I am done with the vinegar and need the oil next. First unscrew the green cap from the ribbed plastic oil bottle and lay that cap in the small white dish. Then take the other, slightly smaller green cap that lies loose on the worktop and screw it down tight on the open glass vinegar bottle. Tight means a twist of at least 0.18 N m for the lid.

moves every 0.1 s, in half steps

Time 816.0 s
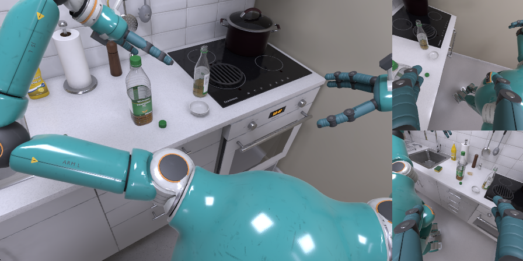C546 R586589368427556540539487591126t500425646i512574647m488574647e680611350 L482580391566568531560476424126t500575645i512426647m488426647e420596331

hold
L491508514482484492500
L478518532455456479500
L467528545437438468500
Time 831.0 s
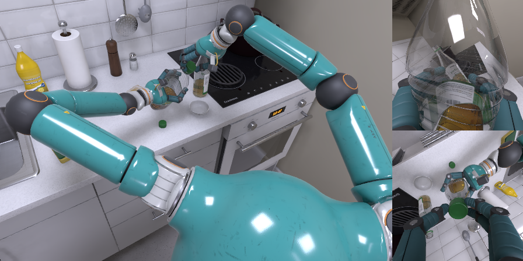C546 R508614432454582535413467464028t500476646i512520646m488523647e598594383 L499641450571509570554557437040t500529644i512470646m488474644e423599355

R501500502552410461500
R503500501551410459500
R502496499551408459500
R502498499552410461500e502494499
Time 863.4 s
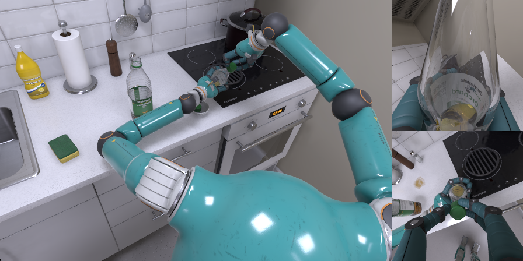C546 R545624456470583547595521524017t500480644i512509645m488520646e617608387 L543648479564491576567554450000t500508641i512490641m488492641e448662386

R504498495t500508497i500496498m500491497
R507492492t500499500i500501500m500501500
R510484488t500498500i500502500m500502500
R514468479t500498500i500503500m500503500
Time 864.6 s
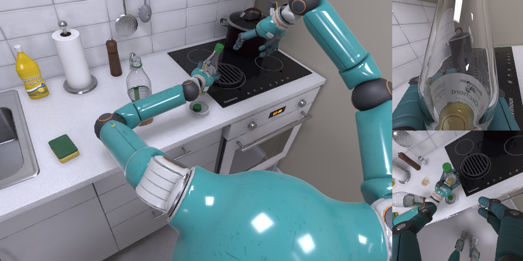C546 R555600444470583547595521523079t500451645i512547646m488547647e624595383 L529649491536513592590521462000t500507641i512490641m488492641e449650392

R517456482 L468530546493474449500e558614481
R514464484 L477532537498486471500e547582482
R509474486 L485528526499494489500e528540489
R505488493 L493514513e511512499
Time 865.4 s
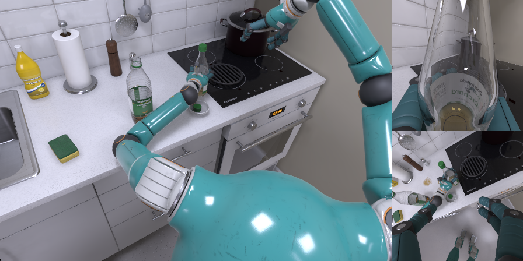C546 R558592441470583547595521523079t500451646i512547646m488548646e625591381 L523655501527507596596498473000t500507641i512490641m488492641e459668389

hold
L505502497
R498494496
hold
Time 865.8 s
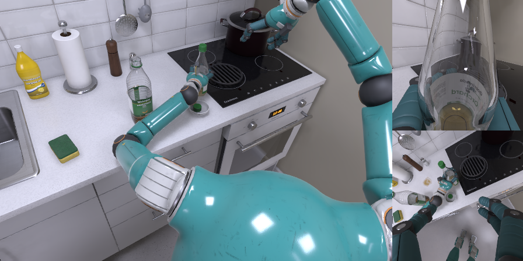C546 R558592441470583547595521523079t500451646i512547646m488548646e625591381 L523656501527507596596498473000t500507641i512490641m488492641e459668389

hold
hold
L505502497499500498500t500489495i500503499m500504499
Lt500500499i500499500m500501500
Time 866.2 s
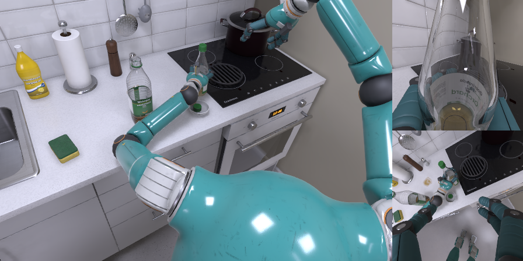C546 R558592440470583547595521523079t500451646i512547646m488548646e625590381 L522655501526507596596498474000t500508641i512490641m488492641e459668389

R500500500 L500502500500500500500t500501500i500499500m500499500
Lt500501499i500498500m500498500
Lt500501499i500497500m500496500
L504504498t500509501i500490502m500490502
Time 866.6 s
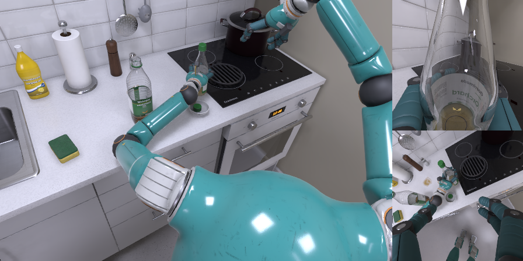C546 R558592441470583547595521523079t500451646i512547646m488548646e625591381 L522655501526506596596499474008t500513642i512487642m488489642e459668389

Lt500523503i500476504m500476504
L505508497t500536502i500463503m500463503
Lt500545499i500465502m500467502
Lt500544495i500471501m500471501
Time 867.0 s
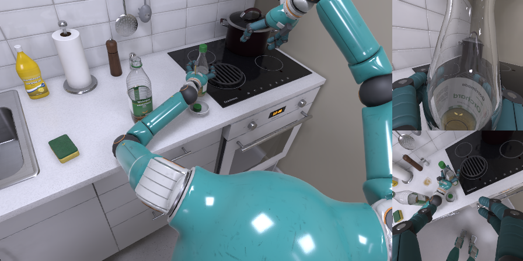C546 R558592440470583547595521523079t500451646i512547646m488548646e625591381 L522654501526506596597499474077t500548645i512453646m488456646e459668389

Lt500532497i500480501m500479501
Lt500515501i500485501m500478500
Lt500502504i500488500
Lt500498503
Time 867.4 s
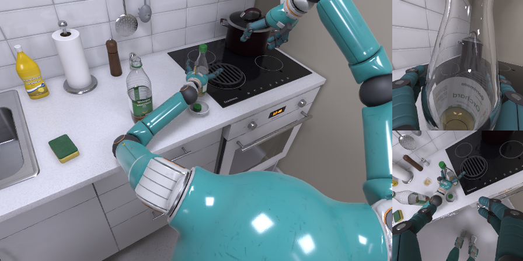C546 R558592440471583547595520523079t500451646i512547646m488548646e625591381 L522655501526506596597499474126t500578644i512429647m488428647e459668389

Lt500497502
hold
Le491484505
Le481464510
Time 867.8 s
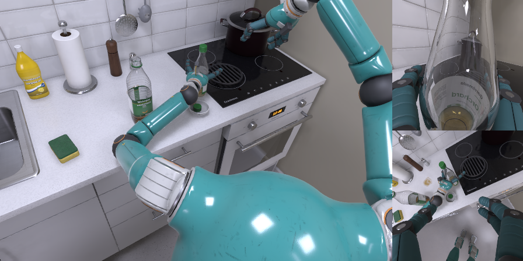C546 R558592440471583547595520523079t500451646i512547646m488548646e625591381 L523656501527507596596498474126t500575646i512426647m488426647e458667390

Le475452513
Le478450514
Le480450513
L500502500e484452513
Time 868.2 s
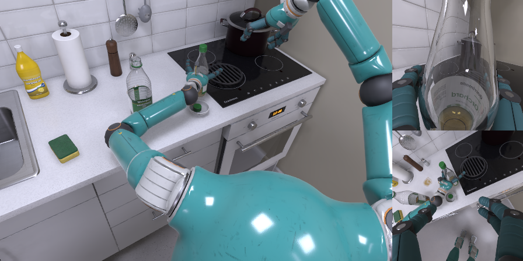C546 R558592440471583547595520523079t500451646i512547646m488548646e625590381 L522655501526506596596498474126t500575646i512426647m488426647e453656392

Le491468509
hold
hold
hold
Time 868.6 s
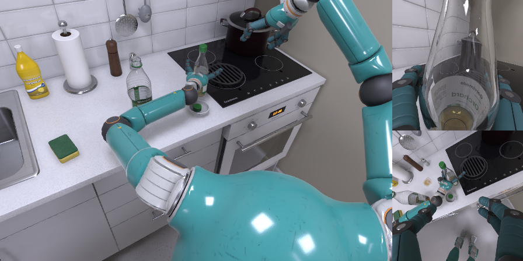C546 R558592440471583547595520523079t500451646i512547646m488548646e625590381 L522655501526507596596498474126t500575646i512426647m488426647e452652394

L494488476e484506486
L485470451e468510474
L480454436e463514465
L479442434e466514466
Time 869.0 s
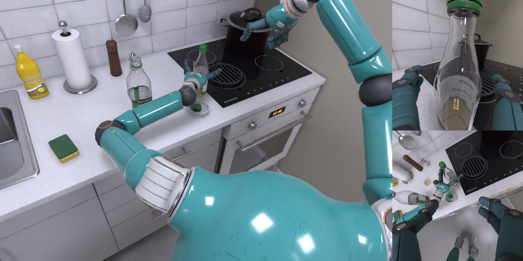C546 R558592440471583547595520523079t500451646i512547646m488548646e625590381 L521651494526507596596498474126t500575646i512426647m488426647e447654389

L480434436e472514469
L482434441e482516475
L483424446e484500483
L483424448
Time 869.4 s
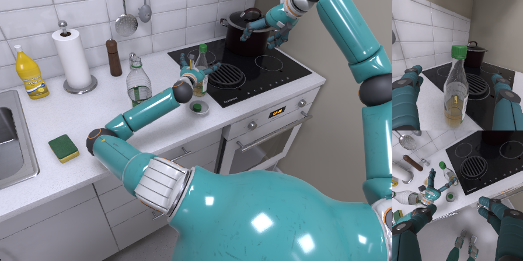C546 R558592440470583547595520523079t500451646i512547646m488548646e625590381 L516634479527507596596498473126t500575646i512426647m488426647e442655383

L485430456
L488442465
L495466482
L499488494
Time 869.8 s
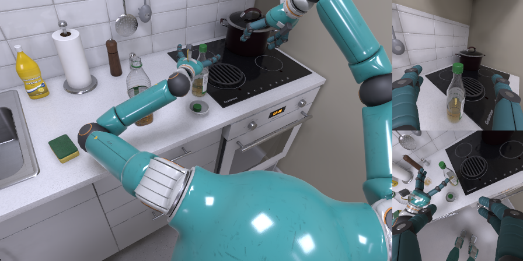C546 R558592440471583547595520523079t500451646i512547646m488548646e625590381 L514622471527507596596498473126t500575646i512426647m488426647e438649383

hold
hold
hold
hold
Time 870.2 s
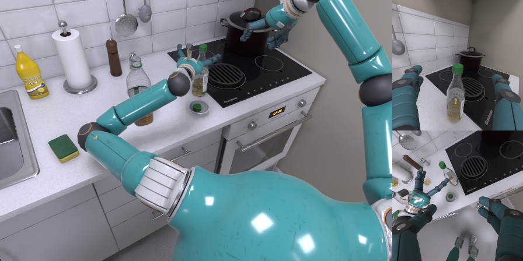C546 R558592440471583547595520523079t500451646i512547646m488548646e625590381 L514622471527507596596498473126t500575646i512426647m488426647e438649383

hold
hold
hold
hold
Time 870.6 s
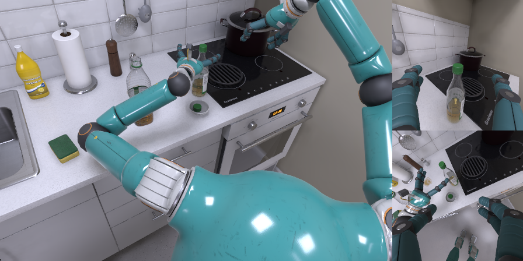C546 R558592440471583547595520523079t500451646i512547646m488548646e625590381 L514622471527507596596498473126t500575646i512426647m488426647e438649383

done
